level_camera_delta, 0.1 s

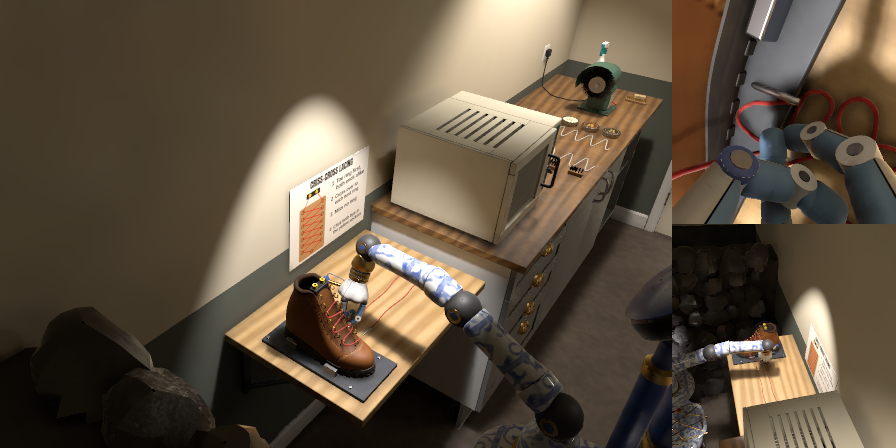R 78 1207 1312, -25 92 -31, 64 40 66, 11, tips 0 28 100, 2 6 145, -4 -6 143. Base. Camera 2038, 3 54 84, 100 -5 0

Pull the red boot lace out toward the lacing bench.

R501498501500500500502t500500501i505499501m497510503 B500500500
